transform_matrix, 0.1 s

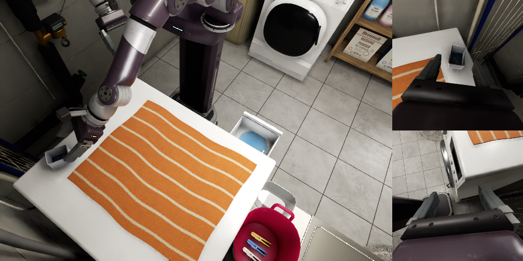R 330 -31 1076, 15 64 -76, 99 -9 11, 94. L 724 107 1071, 68 -37 -64, -47 -88 1, 75. Camera 793 552 1700, -45 -24 -86, -56 82 6
right matrix: -0.002 0.989 0.147 0.330 0.766 -0.093 0.636 -0.031 0.643 0.114 -0.757 1.076; gripper: 0.094
left matrix: 0.567 -0.472 0.675 0.724 -0.297 -0.881 -0.368 0.107 0.769 0.008 -0.639 1.071; gripper: 0.075

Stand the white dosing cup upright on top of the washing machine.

right matrix: -0.002 0.989 0.149 0.330 0.766 -0.094 0.636 -0.031 0.643 0.115 -0.757 1.076
left matrix: 0.569 -0.474 0.672 0.692 -0.297 -0.881 -0.369 0.119 0.767 0.010 -0.642 1.090
